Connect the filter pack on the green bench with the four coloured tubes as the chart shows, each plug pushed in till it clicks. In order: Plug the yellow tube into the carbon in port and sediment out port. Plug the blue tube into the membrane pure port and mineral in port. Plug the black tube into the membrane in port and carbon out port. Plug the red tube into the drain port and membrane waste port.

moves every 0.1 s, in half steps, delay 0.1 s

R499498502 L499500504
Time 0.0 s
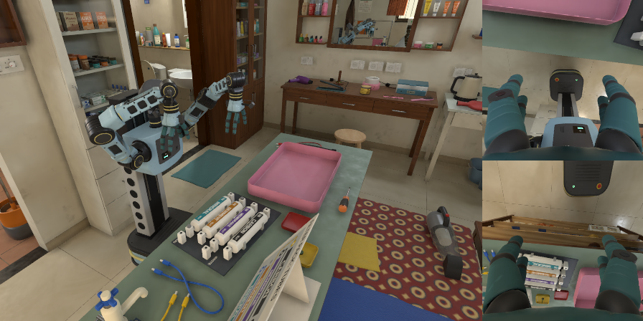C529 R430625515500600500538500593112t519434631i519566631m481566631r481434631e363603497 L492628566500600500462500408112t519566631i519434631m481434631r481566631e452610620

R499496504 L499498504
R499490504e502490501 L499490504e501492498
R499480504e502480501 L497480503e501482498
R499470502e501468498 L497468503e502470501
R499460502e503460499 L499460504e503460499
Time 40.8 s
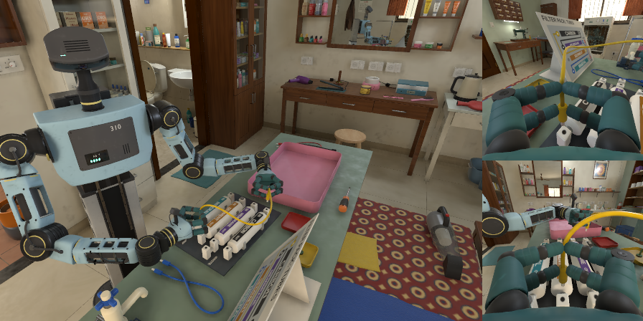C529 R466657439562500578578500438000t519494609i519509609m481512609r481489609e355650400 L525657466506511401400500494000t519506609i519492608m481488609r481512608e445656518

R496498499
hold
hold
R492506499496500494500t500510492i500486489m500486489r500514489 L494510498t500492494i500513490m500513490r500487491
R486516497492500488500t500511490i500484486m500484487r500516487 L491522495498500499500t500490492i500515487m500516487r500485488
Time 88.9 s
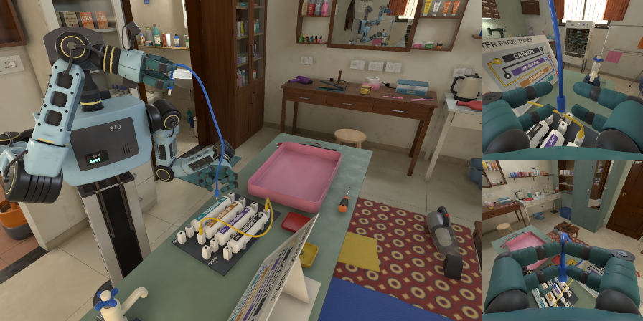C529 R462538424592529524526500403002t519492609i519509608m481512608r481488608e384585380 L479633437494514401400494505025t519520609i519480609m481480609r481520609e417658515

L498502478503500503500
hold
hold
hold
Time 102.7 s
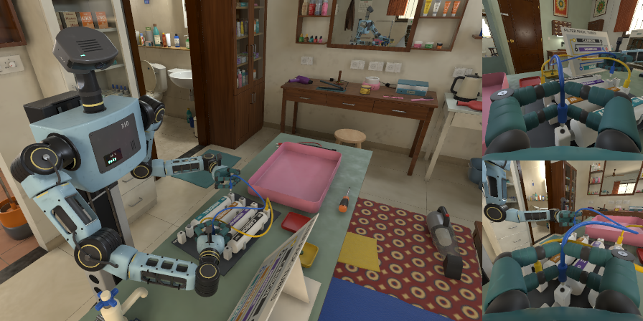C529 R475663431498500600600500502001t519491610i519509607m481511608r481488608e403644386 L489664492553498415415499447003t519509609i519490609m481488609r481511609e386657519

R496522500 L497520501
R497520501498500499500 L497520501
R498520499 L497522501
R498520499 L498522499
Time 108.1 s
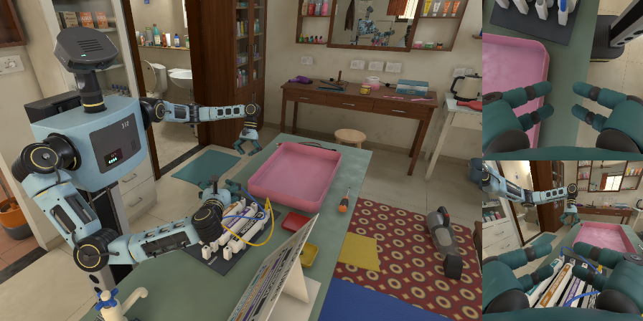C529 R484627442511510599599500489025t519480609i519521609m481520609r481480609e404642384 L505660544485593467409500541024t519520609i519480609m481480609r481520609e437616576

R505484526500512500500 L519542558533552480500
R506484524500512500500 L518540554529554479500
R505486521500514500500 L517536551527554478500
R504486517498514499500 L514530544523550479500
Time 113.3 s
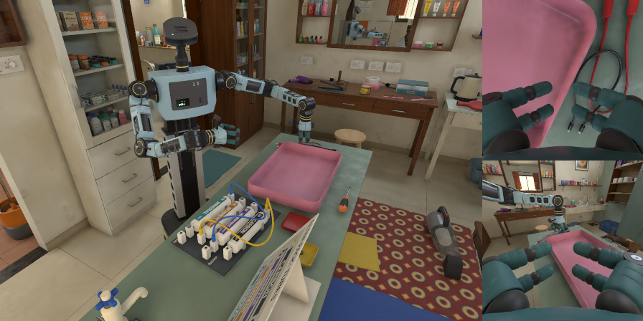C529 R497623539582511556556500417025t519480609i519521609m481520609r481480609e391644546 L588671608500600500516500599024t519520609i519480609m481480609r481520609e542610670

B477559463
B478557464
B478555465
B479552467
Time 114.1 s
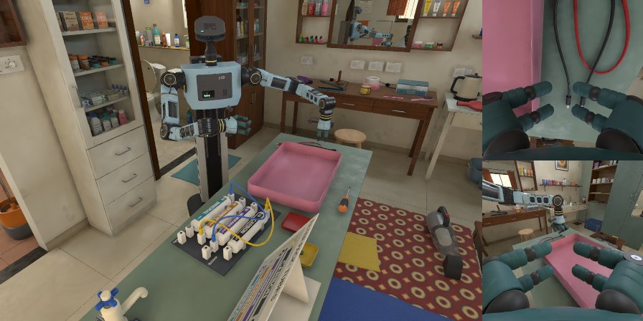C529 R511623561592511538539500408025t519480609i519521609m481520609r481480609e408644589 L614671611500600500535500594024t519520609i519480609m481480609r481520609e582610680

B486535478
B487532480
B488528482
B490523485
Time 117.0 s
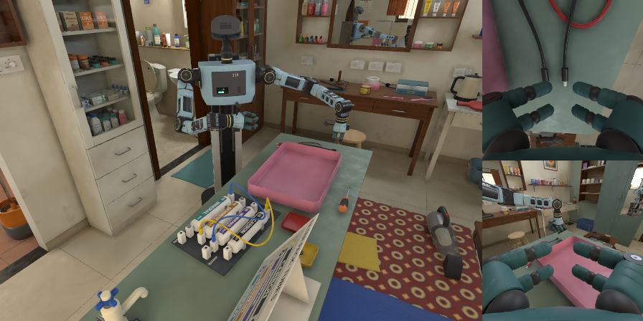C529 R519623570595510530530500405025t519480609i519521609m481520609r481480609e419644608 L633680617500600500538500592024t519520609i519480609m481480609r481520609e600612686

L468562518500492500500
L481548510
L490536505
L497524503
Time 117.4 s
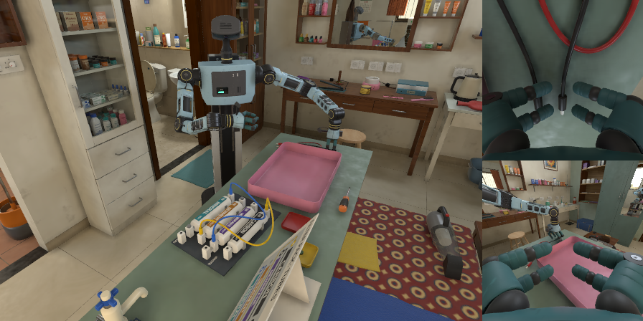C529 R519623570595510530530500405025t519480609i519521609m481520609r481480609e419644608 L628691620500600500534500594024t519520609i519480609m481480609r481520609e598616688

L497516503
hold
Lm500499501
L499504504
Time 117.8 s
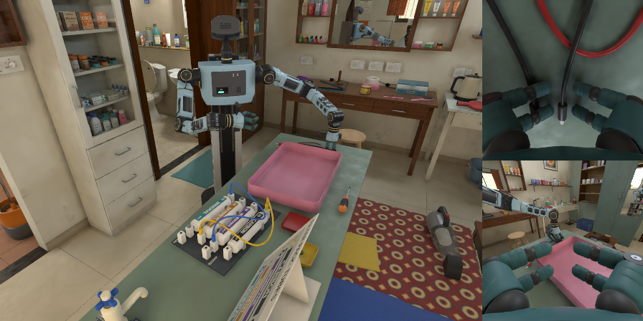C529 R519623570595510530530500405025t519480609i519521609m481520609r481480609e420644608 L628693620500600499534501594024t519520609i519480609m481481608r481520609e598617687

hold
Lt500501500
Li500501500
Lm500498502
L499506502t500496500i500505500m500504501r500495500
hold
Lt500496500i500505500m500504501
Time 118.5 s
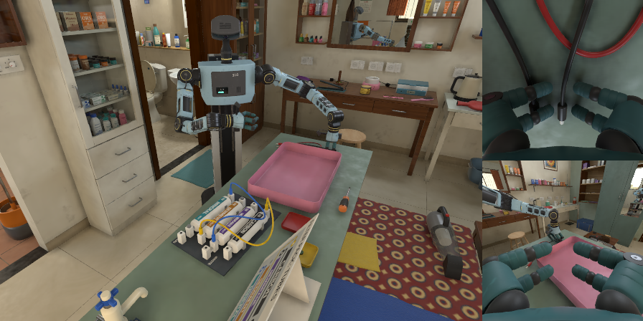C529 R519623570595510530530500405025t519480609i519521609m481520609r481480609e420644608 L628693620500600499534501594020t519518609i519482609m481482608r481518609e598617687

Lt500496500i500505500m500504501r500496500
Lt500496501i500504501m500504502r500496501
L497504503t500496501i500504501r500496501
Lt500496501i500504501m500499501r500501501
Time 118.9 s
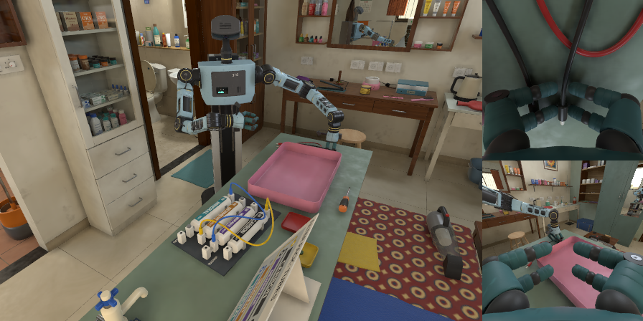C529 R519623570595510530530500405025t519480609i519521609m481520609r481480609e420644608 L629693620500600499534501594009t519513608i519488608m481487609r481514608e598617687

Lt500495500i500505500
Lt500495500i500505500
Lt500497500i500502500
Lt500499499i500502499m500503499r500497499
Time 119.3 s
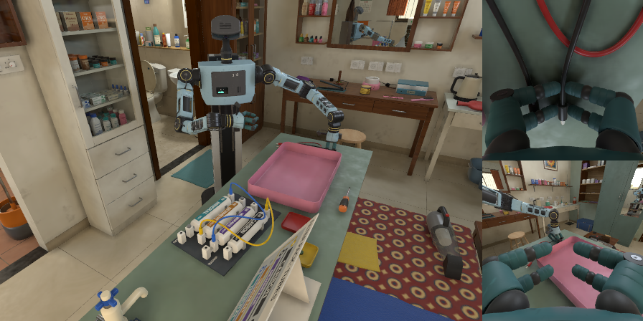C529 R519623570595510530530500405025t519480609i519521609m481520609r481480609e420644608 L628693620500600500534500594003t519509609i519490609m481486609r481515609e598617687

Lt500497498i500505497m500506497r500494497
Lt500496497i500507496m500507496r500492496
Li500507496
hold
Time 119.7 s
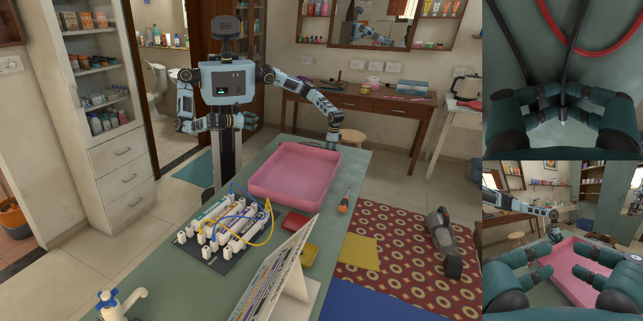C529 R519623570595510530530500405025t519480609i519521609m481520609r481480609e420644608 L628693620500600500534500594003t519510608i519491608m481488608r481513608e598617687

hold
L495484502t500495497i500509495m500508495r500492495
R497500501 L493460502t500494496i500509494m500509494
R497500503 L489422500r500491494
R494502504 L482392502500498500500
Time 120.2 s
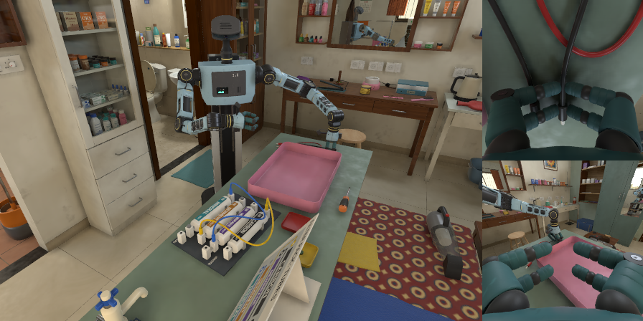C529 R519623570595510530530500405025t519480609i519521609m481520609r481480609e419644608 L628689620500600500534500594003t519510609i519491609m481488608r481513608e599614689

R493502506 L477372500
R493504506 L472362500500494504500
R493506506 L467360496504488508500
R493506506501502498500 L463362495506482513500
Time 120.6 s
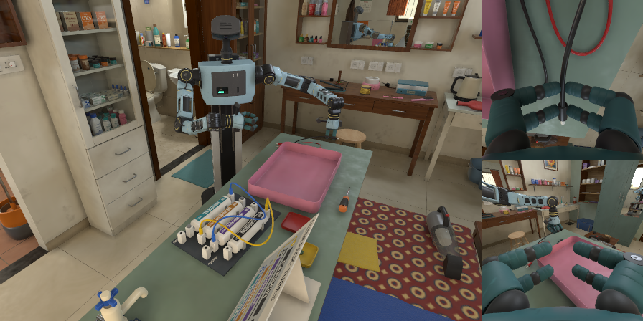C529 R518624571595510530530500405025t519480609i519521609m481520609r481480609e419645609 L624667619499600499532501595003t519510609i519491609m481488608r481513608e599611692

R493508508 L458362493506478517500
R491508507 L453362493506474519500
R490508509 L449362494504472523500
R490510509501502498500 L445364492504470525500i500509493
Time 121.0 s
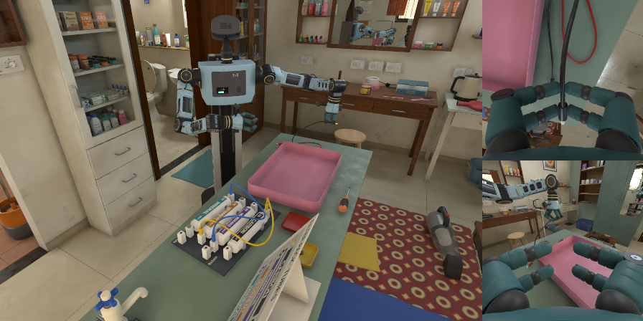C529 R517625572595510529529500404025t519480609i519521609m481520609r481480609e418646611 L617643618490600501518501598003t519510609i519491609m481488608r481513608e601606688

R490510509 L443366492503468527500
R490512509501502498500 L440368490502466529500
R489512511501502498500 L438370490500464530500
R489514513501502498500 L434372488497462531500
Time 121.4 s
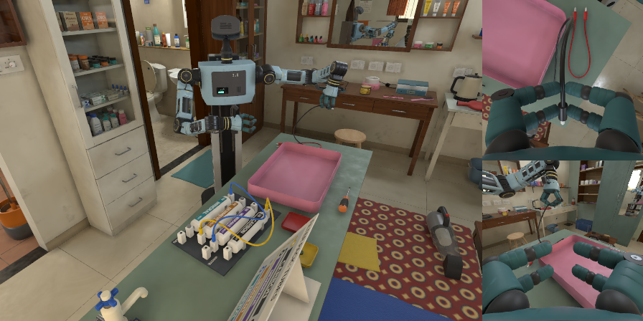C529 R516628573596508527527500404025t519480609i519521609m481520609r481480609e416648613 L606618616474596498495501600003t519509609i519491609m481488608r481513608e603596684

R487514512501502496500 L430374489496462535500
R487514512501502496500 L426374487493460536500
R487514512 L424376487490458539500
R488516515499502497500 L424378487487458540500
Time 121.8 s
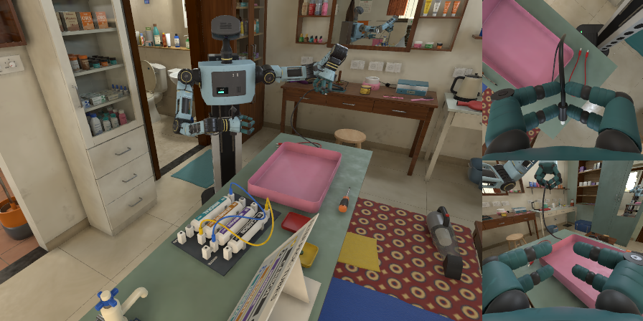C529 R514630575596507526526500403025t519480609i519521609m481520609r481480609e414650617 L595598613459591488474501597003t519509609i519491609m481488608r481513608e603588683

R486516514499504497500 L421380488482458542500
R486518514501504496500 L421382490479458544500
R486516514 L420386491476456542500
R486516514501502496500 L420390491471458543500
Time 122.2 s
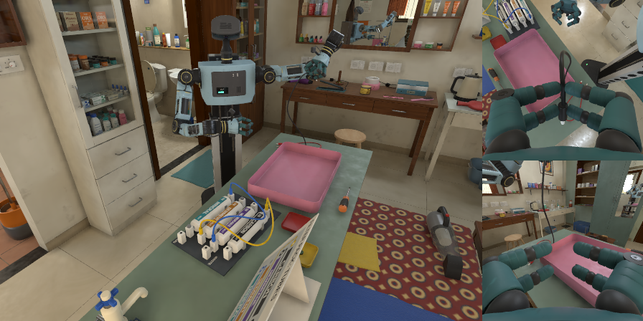C529 R512633577597505524524500403025t519480609i519521609m481520609r481480609e412652621 L581578610445577468450501587003t519509609i519491609m481488608r481513608e603587684

R486516514501502496500 L422398492469458542500e498524512
R487516512e497506514 L426402494466460541500e498528510
R489516513500502496500e490508520 L429408495464460538500
R489516513501504498500e490508522 L431412496459462536500
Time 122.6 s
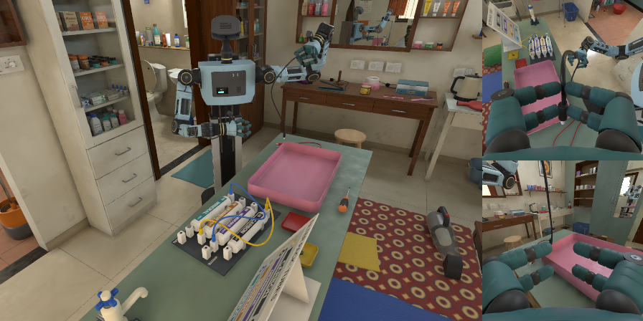C529 R510636579597503523523500403025t519480609i519521609m481520609r481480609e410654625 L568560608441555441429501571003t519509609i519491609m481488608r481513608e603591686

R489516513501504498500 L435418497458464533500
R488514510501504498500 L438422500454466532500
R490510509500502496500 L447430504455468528500
R491508507 L456440505459472525500
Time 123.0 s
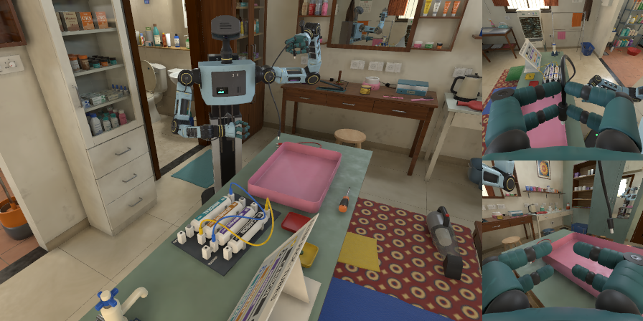C529 R509639581598502521521500402025t519480609i519521609m481520609r481480609e409655629 L558545606449528418415501553003t519509609i519491609m481488608r481513608e603596686

R493506506501502498500 L469456503468478518500
R494504504 L479470505474486512500
L488482504485492507500
hold
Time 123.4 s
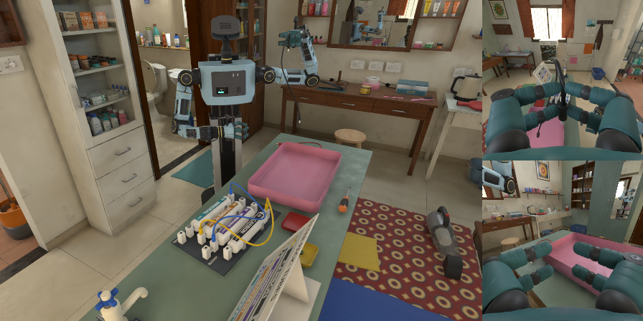C529 R508640582598500520520500402025t519480609i519521609m481520609r481480609e408655630 L553538606459507409409500541003t519509609i519491608m481489608r481513608e603599686

Li500509494
hold
hold
hold
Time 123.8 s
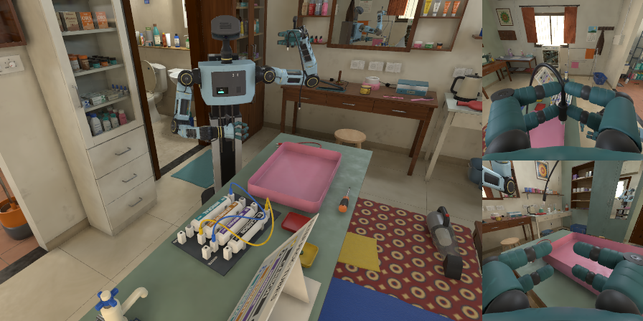C529 R508640582598500520520500402025t519480609i519521609m481520609r481480609e408655630 L553537607459505409409500541003t519509609i519491608m481489608r481513608e603599686

L497498503498500499500
hold
hold
hold
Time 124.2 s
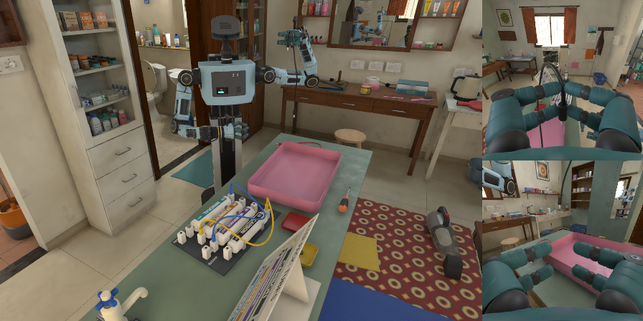C529 R508640582598500520520500402025t519480609i519521609m481520609r481480609e408655630 L553537607459504409409500541002t519509609i519491608m481489608r481513608e603599686

hold
hold
hold
hold
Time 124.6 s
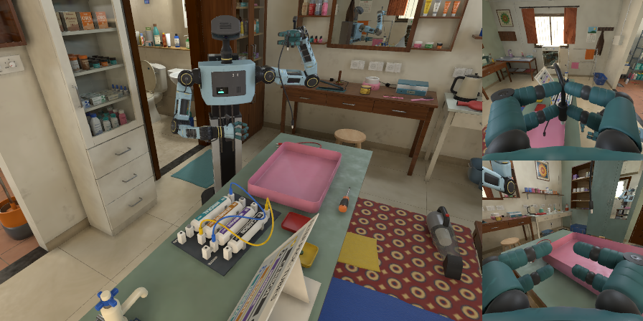C529 R508640582598500520520500402025t519480609i519521609m481520609r481480609e408655630 L553537607459504409409500541002t519509609i519491608m481489608r481513608e603599686

hold
hold
hold
hold
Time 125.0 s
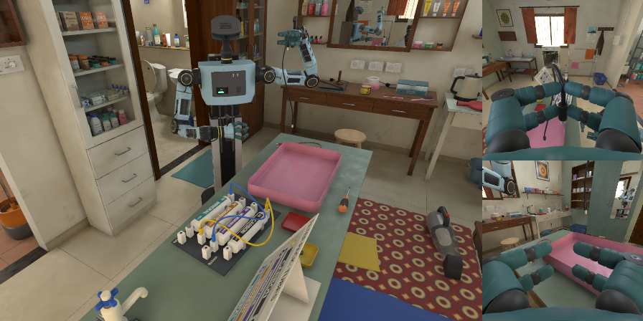C529 R508640582598500520520500402025t519480609i519521609m481520609r481480609e408655630 L553537607459504409409500541002t519509609i519491608m481489608r481513608e603599686

hold
hold
hold
hold
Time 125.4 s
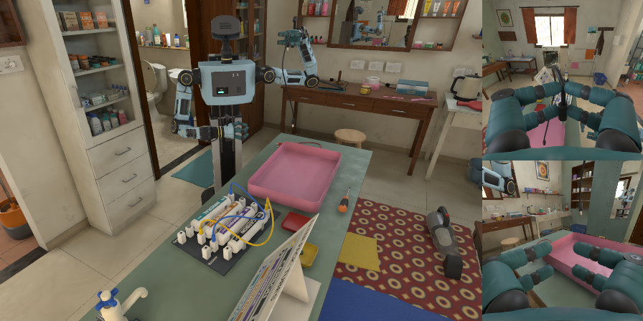C529 R508640582598500520520500402025t519480609i519521609m481520609r481480609e408655630 L553537607459504409409500541002t519509609i519491608m481489608r481513608e603599686

hold
hold
hold
hold
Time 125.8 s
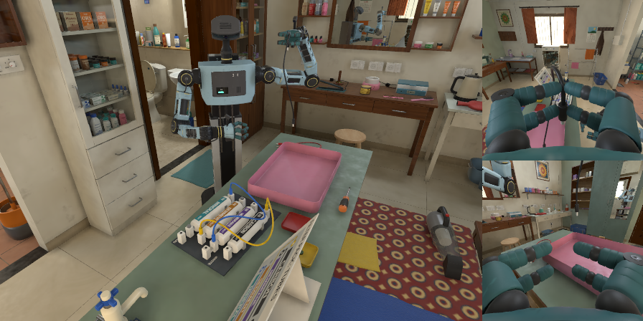C529 R508640582598500520520500402025t519480609i519521609m481520609r481480609e408655630 L553537607459504409409500541002t519509609i519491608m481489608r481513608e603599686

hold
hold
hold
hold
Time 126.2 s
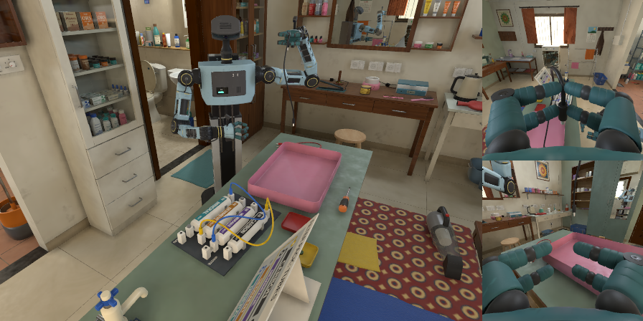C529 R508640582598500520520500402025t519480609i519521609m481520609r481480609e408655630 L553537607459504409409500541002t519509608i519491608m481489608r481513608e603599686

hold
hold
hold
hold
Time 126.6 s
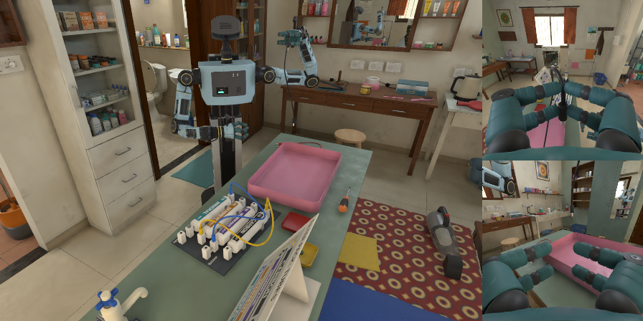C529 R508640582598500520520500402025t519480609i519521609m481520609r481480609e408655630 L553537607459504409409500541002t519509608i519491608m481489608r481513608e603599686

hold
hold
hold
hold
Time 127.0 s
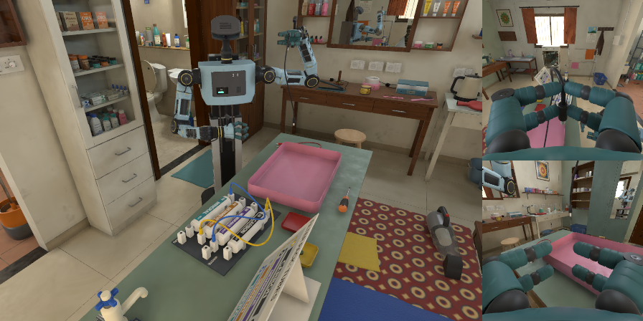C529 R508640582598500520520500402025t519480609i519521609m481520609r481480609e408655630 L553537607459504409409500541002t519509608i519491608m481489608r481513608e603599686

hold
hold
hold
hold
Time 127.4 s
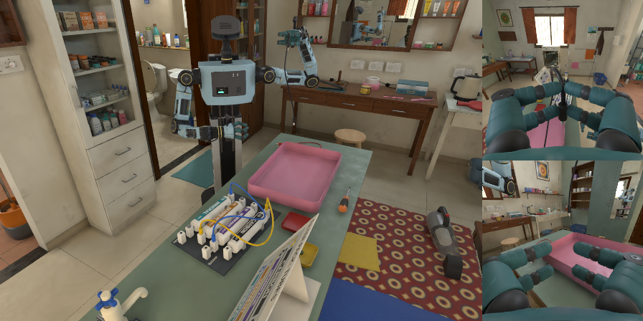C529 R508640582598500520520500402025t519480609i519521609m481520609r481480609e408655630 L553537607459504409409500541002t519509608i519491608m481489608r481513608e603599686

hold
hold
hold
hold
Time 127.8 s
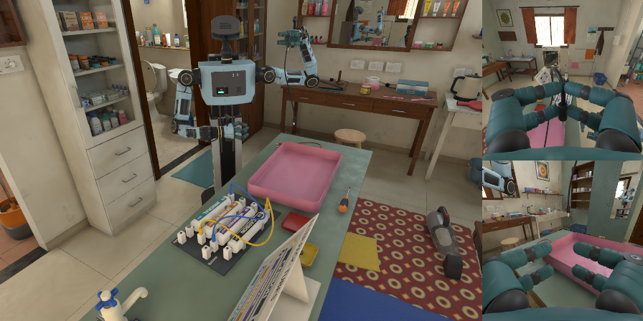C529 R508640582598500520520500402025t519480609i519521609m481520609r481480609e408655630 L553537607459504409409500541002t519509608i519492608m481489608r481513608e603599686

hold
hold
hold
hold
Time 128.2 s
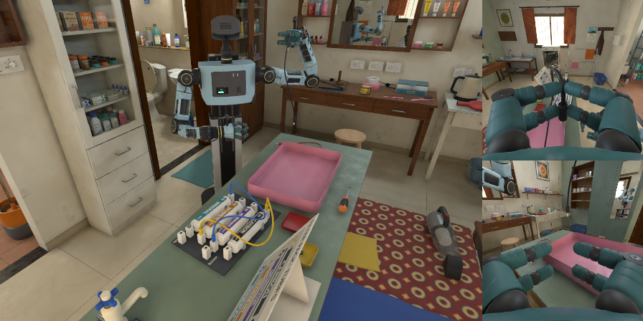C529 R508640582598500520520500402025t519480609i519521609m481520609r481480609e408655630 L553537607459504409409500541002t519509608i519492608m481489608r481513608e603599686

hold
hold
hold
hold
hold
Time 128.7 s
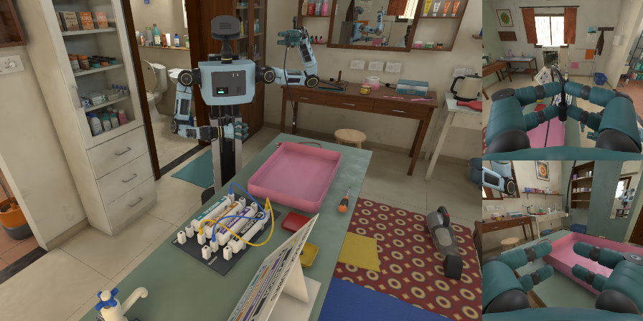C529 R508640582598500520520500402025t519480609i519521609m481520609r481480609e408655630 L553537607459504409409500541002t519509608i519492608m481489608r481513608e603599686

hold
hold
hold
hold
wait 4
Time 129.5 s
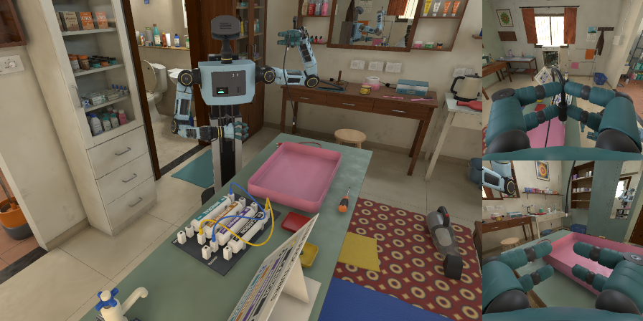C529 R508640582598500520520500402025t519480609i519521609m481520609r481480609e408655630 L553537607459504409409500541002t519509608i519492608m481489608r481513608e603599686

hold
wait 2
Re492496493
Re470484478
Re449472460
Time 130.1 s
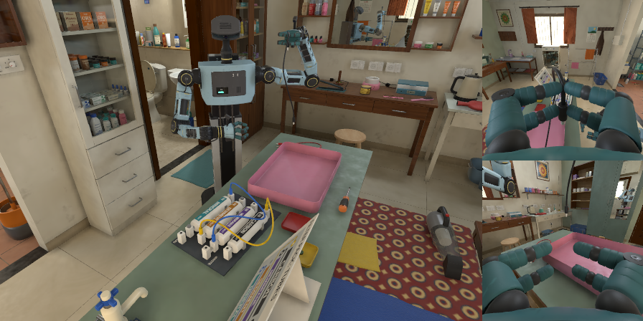C529 R508640582598501520520500402025t519480609i519521609m481520609r481480609e406655629 L553537607459504409409500541002t519509608i519492608m481489608r481513608e603599686

Re440462450
R497500501e444460449
R511496504501502498500e469470463
R531490507500506500500
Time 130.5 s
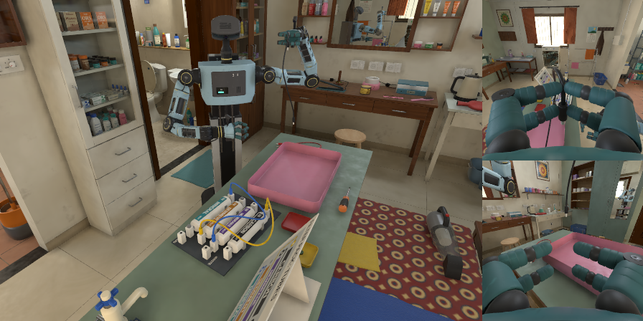C529 R508640582598501519519500402025t519480609i519521609m481520609r481480609e397648621 L553537607459504409409500541002t519509608i519492608m481489608r481513608e603599686

R559482514500512500500
R581474517499516502500
R597468519497518501500
R606466520497520501500
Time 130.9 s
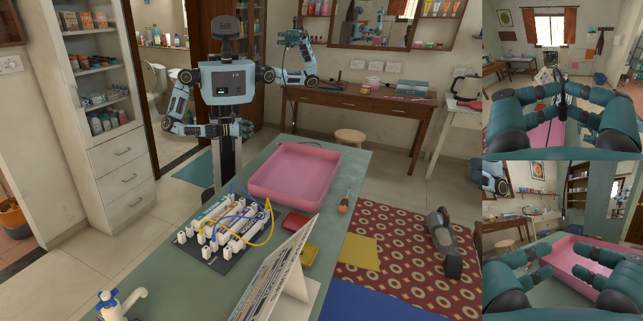C529 R520637583599501513513500401025t519480609i519521609m481520609r481480609e403648617 L553537607459504409409500541002t519509608i519492608m481489608r481513608e603599686

R611464522500520500500
R611464522500522500500
R613462523500522500500
R611460524497522501500
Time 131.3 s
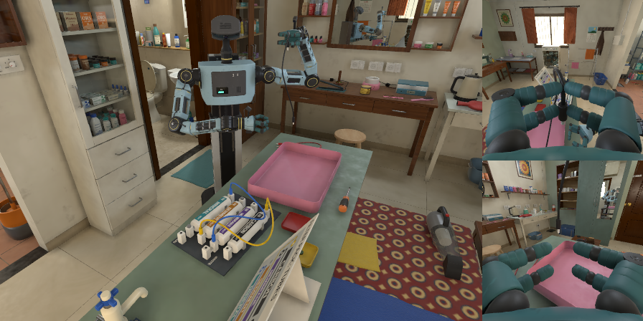C529 R542631586600502499499500400025t519480609i519520609m481520609r481480609e416646611 L553537607460504409409500541001t519509609i519492608m481489608r481513608e603599686

R603464521497520501500
R591470519499520502500
R572476514500516500500
R552480509502512501500
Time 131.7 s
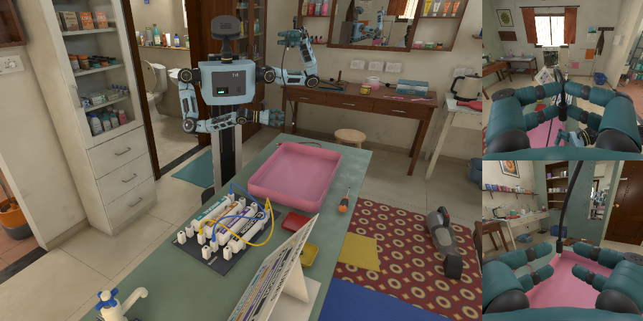C529 R558626589599502490490499401025t519480609i519520609m481520609r481480609e435649618 L553537607460504409409500541001t519509609i519492608m481489608r481513608e603599686

R530488507500508500500e542498520
hold
hold
hold
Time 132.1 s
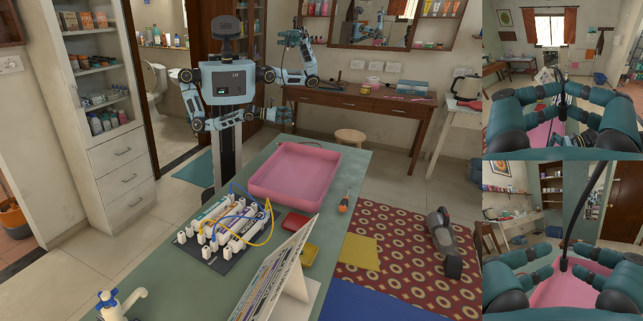C529 R564624590599502486486499401025t519480609i519520609m481520609r481480609e440648620 L553537607459504409409500541001t519509609i519492608m481489608r481513608e603599686

R497498501
hold
R503498499501500496500
R507498498503500493500
